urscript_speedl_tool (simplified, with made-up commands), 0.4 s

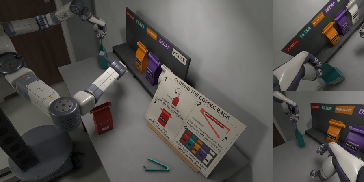R -127 740 878, -48 82 32, 56 0 83, 62, tips 15 8 124, 24 86 126, 6 86 125, -10 40 66, -21 39 60. L -214 661 1136, 1 100 -1, -97 0 -26, 0, tips 15 -41 124, 23 -53 125, 6 -53 125, -10 -43 56, -22 -42 51. Base. Camera 891, 1 71 71, 100 -1 0

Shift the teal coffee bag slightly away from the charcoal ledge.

right: speedl(in_tool([0.000, 0.000, 0.000, 0.00, 0.00, 0.00]), a=5)
right: rq_move(89)
right: set_thumb([0.000, 0.000, 0.000])
right: set_index([0.000, 0.000, 0.000])
right: set_middle([0.000, 0.000, 0.000])
right: set_ring([0.000, 0.000, 0.000])
right: set_little([0.000, 0.000, 0.000])
left: speedl(in_tool([0.009, 0.006, 0.031, 0.06, -0.05, 0.00]), a=5)
left: rq_move(255)
left: set_thumb([0.000, 0.000, 0.000])
left: set_index([0.000, 0.000, 0.000])
left: set_middle([0.000, 0.000, 0.000])
left: set_ring([0.000, 0.000, 0.000])
left: set_little([0.000, 0.000, 0.000])
set_base([0.000, 0.000, 0.000])
